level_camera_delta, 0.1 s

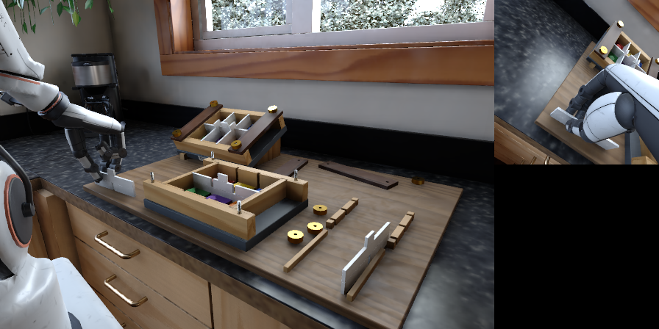R -374 279 777, 3 100 5, 56 -5 82, 2, tips 21 54 177, 34 77 179, 9 77 179, -14 58 94, -30 56 84. Base. Camera 334, -1 33 94, 100 3 0

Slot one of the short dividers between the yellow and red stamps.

R500500500500500500498t502519493i498493497m499490495r500500496l500500496 B500500500
